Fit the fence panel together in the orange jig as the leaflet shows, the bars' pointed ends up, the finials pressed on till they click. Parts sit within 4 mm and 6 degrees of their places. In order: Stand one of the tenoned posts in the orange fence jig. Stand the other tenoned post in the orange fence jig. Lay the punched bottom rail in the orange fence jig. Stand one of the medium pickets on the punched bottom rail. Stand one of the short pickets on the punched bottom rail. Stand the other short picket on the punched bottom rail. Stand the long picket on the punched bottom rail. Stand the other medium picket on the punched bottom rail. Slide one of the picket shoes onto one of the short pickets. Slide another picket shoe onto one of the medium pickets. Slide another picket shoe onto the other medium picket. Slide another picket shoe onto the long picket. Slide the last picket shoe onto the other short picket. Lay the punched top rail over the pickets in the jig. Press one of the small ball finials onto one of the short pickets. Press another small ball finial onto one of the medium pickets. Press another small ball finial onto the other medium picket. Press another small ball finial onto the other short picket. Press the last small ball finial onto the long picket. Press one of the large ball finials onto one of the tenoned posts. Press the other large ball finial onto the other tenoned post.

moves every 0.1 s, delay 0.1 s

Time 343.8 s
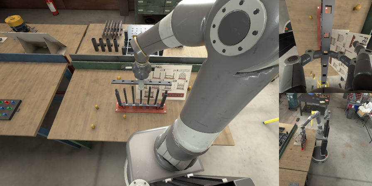C558 R501654363500600509504491600016t500480658i530594676m500519661r470607671e536523288 E490558

R500513499
R500513499
R500513499
R499513500
R500513501t500516491m500473482
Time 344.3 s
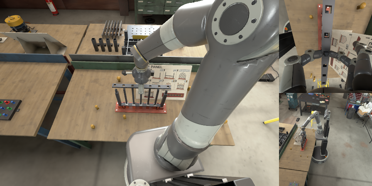C558 R501662362500600508504492600016t500479658i530594676m500519661r470607671e539525296 E490558

R501513500
R500513499
R500513499
R500514499
R500514499
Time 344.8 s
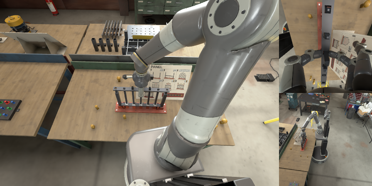C558 R501670362500600508504492600016t500479659i530594676m500518661r470607671e541528304 E490558

R500513500
R500512500
R500510500e502506512
R500508499e502505509
R500504499
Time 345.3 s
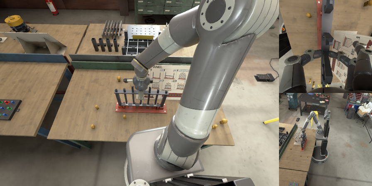C558 R501678362500600508504492600016t500479660i530594676m500518661r470607671e541531311 E490558

hold
hold
R500498500
R500498500
hold
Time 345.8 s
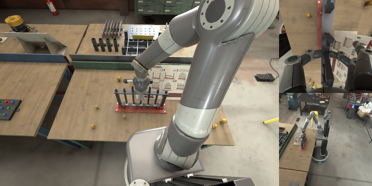C558 R501679362500600508504492600016t500479659i530594676m500519661r470607671e541532312 E490558

hold
R500498500
hold
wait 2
Rm500476484
R500500500t500508495m500487493
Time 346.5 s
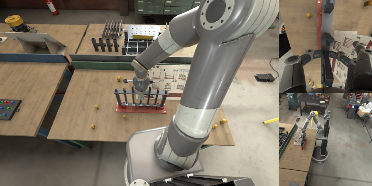C558 R501679362500600508504492600016t500479659i530594676m500518661r470607671e541532312 E490558

Rt500499500m500499500r500501500
Rt500498500m500501500
Rt500496500m500503499
Rt500495500m500505499r500500501
Rt500492500i500510495m500509500r500505497
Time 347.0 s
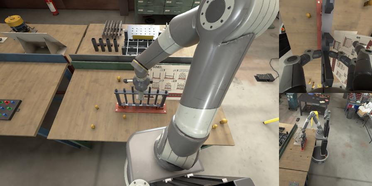C558 R501679362500600508504492600020t500477659i530594676m500520661r470607670e541532312 E490558

Rt500493499i500519489m500507500r500511492
Rt500496499i500520488r500508494
Ri500519487r500506495
Ri500513490m500500499r500505496
Rr500506495
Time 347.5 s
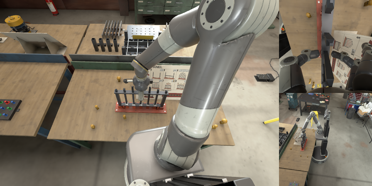C558 R501679362500600508504492600034t500470658i530617663m500528661r470614666e541532312 E490558

Ri500505496
Rr500505496
Rr500505496
Rr500505496
Rr500505495
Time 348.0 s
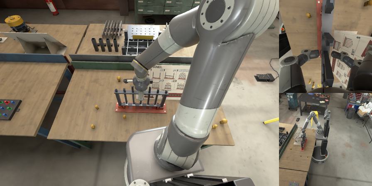C558 R501679362500600508504492600034t500470658i530624657m500527660r470620661e541532312 E490558

Rt500499500m500501500
R500495499500499500500m500502500r500504496
R500488499500498500500
R499475499500497500500r500505496
R496462498499495500500r500505496
R486456493499493501500
